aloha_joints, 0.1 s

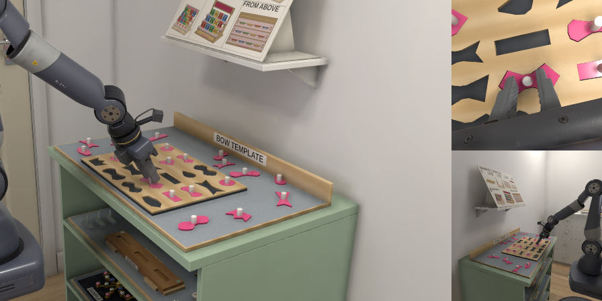R joints 11 10 117 19 25 -31, 448 -42 41, 49 5 -87, 9 -100 0, 26. Torso joints 346. Base. Camera -185 -1150 568, 58 74 -34, 80 -60 5
[0.189, 0.180, 2.048, 0.336, 0.437, -0.548, 0.24, 0.346, 0.000, 0.000, 0.000]

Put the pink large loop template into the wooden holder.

[0.215, 0.183, 1.966, 0.255, 0.596, -0.520, 0.27, 0.346, 0.000, 0.000, 0.000]
